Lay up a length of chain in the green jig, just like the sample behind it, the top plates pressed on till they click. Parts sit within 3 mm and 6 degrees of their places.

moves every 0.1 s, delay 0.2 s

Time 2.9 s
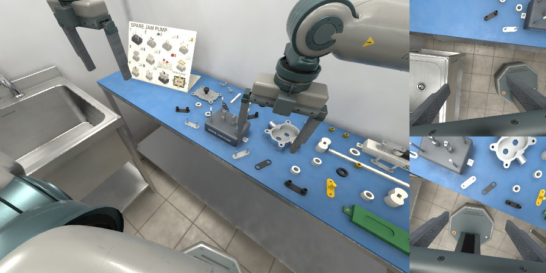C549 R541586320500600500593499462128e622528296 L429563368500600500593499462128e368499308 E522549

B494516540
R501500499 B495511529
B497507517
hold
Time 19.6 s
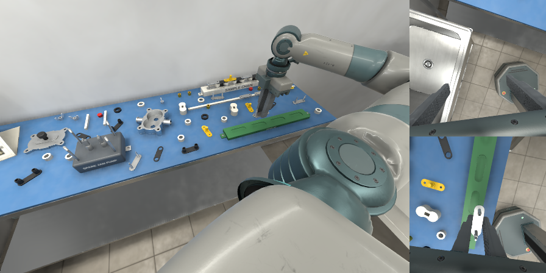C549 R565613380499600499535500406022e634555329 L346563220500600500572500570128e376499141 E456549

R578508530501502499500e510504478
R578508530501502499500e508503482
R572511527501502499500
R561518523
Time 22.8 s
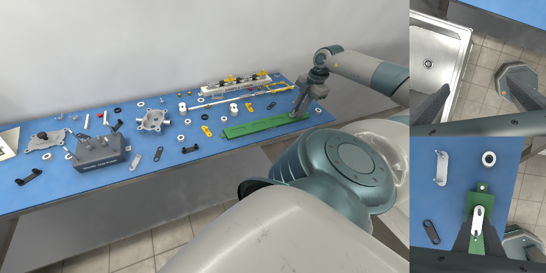C549 R610632400500600500532500405022e638557320 L346563220500600500572500570128e376499141 E456549

hold
hold
hold
R500499498500500500523
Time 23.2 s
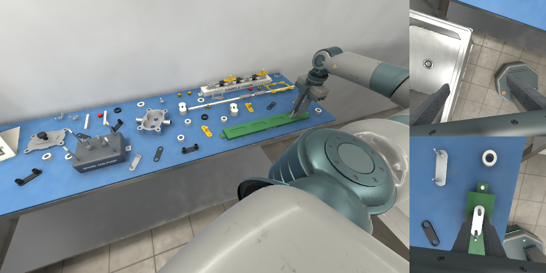C549 R610633400500600500532500405022e638557320 L346563220500600500572500570128e376499141 E456549

hold
hold
R501499499
hold
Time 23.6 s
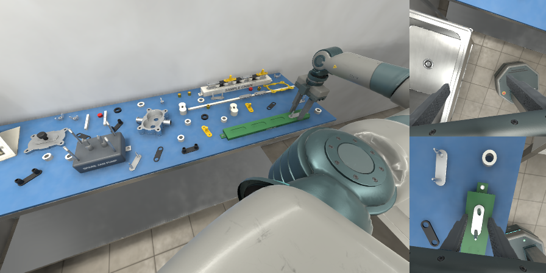C549 R610633400500600500532500405045e638557320 L346563220500600500572500570128e376499141 E456549

R501496499
R500491499
R500480499e500501500
R501468501e500500500
R507462512e496499509
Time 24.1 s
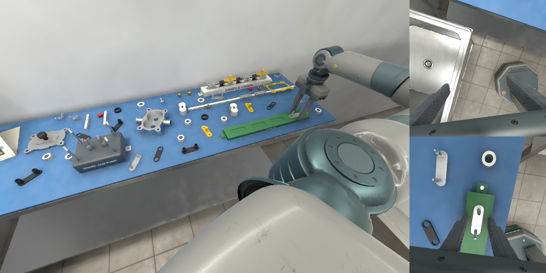C549 R611630400500600500531500405045e638557320 L346563220500600500572500570128e376499141 E456549

R514462525
R524474544
R532487557500501500500
R534499561
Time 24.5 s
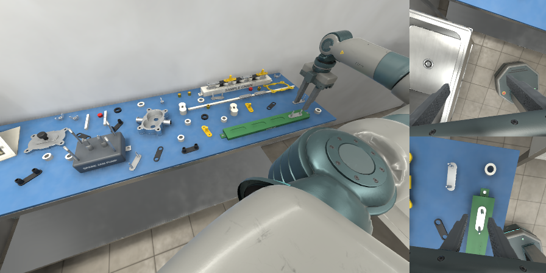C549 R616619410500600500531500405045e636556325 L346563220500600500572500570128e376499141 E456549

R532506556
R525511542501501499500
R518514528
R511513515
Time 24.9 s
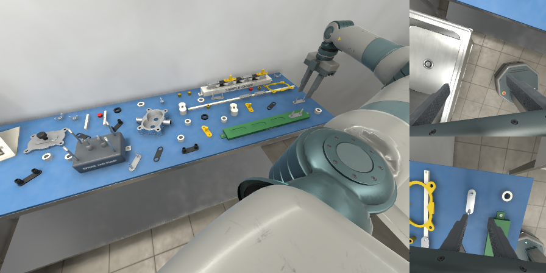C549 R624620425499600499531499405045e626552341 L346563220500600500572500570128e376499140 E456549

R506510506
hold
hold
hold
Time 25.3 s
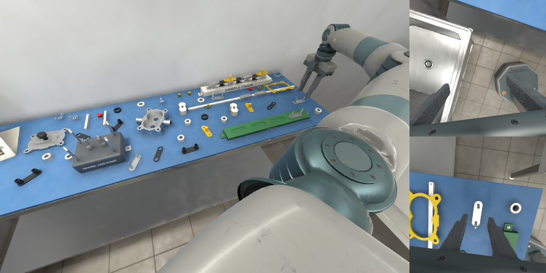C549 R627624430500600500530500405045e623552345 L346563220500600500572500570128e376499140 E456549

R500499499
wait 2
R499503499500500500492
R499509499
R499516499
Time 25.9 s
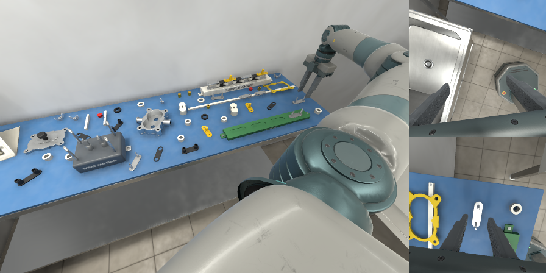C549 R627625430500600500530500405036e623552345 L346563220500600500572500570128e376499141 E456549

R499521499e497504502
R500523499e497505504
R500522500
R500517499
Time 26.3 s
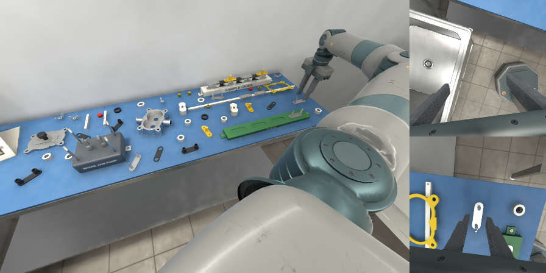C549 R627630430500600500530500405037e622553346 L346563220500600500572500570128e376499141 E456549

R500511499
hold
hold
hold
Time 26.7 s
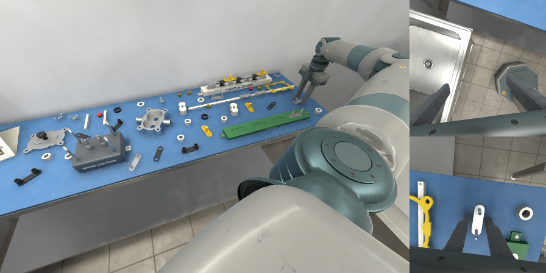C549 R627636430500600500530500405037e622553347 L346563220500600500572500570128e376499140 E456549

hold
R500499499500499500463
hold
hold
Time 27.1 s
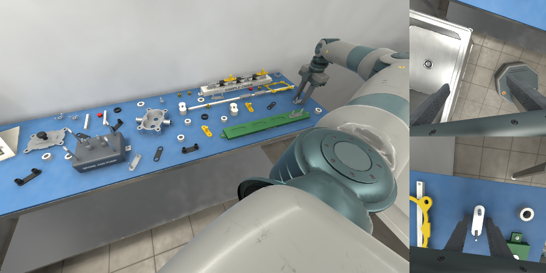C549 R627637430500600500531500405022e621553347 L346563220500600500572500570128e376499141 E456549

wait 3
R500497498
R500494498
R500486498
R499474498
R492463491
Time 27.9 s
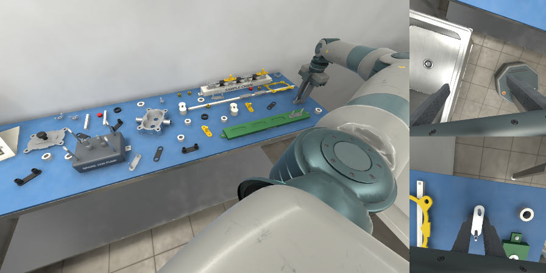C549 R627635430500600500531500405022e622553346 L346563220500600500572500570128e376499140 E456549

R480456480
R466459467e522502471
R455468456e524505466
R446480448e523508464
